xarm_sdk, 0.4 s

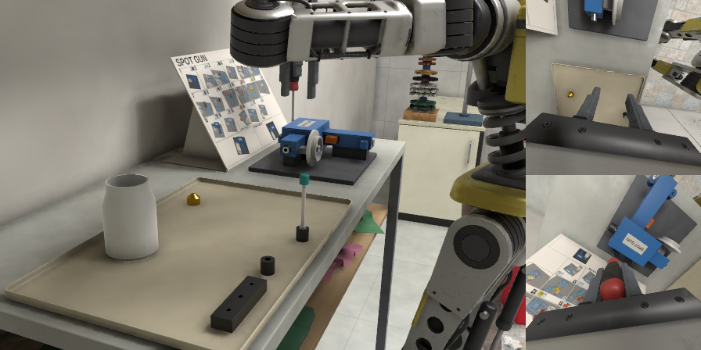R 551 -28 222, 0 -2 -100, -91 42 0, 29. L 329 231 223, 0 0 -100, -97 -26 0, 46. Base. Camera -328 1050 391, 64 -70 -31, -74 -68 1
right.set_servo_cartesian([551.1, -28.1, 221.6, -179.9, -0.9, -114.8])
right.set_gripper_position(222)
left.set_servo_cartesian([328.6, 231.1, 223.0, -179.8, 0.0, -75.1])
left.set_gripper_position(353)
base.move(0.0, 0.0, 0.0)

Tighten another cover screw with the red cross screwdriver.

right.set_servo_cartesian([551.2, -28.3, 225.6, -179.9, -0.9, -115.1])
right.set_gripper_position(145)
left.set_servo_cartesian([329.0, 230.8, 223.2, -179.8, 0.0, -75.1])
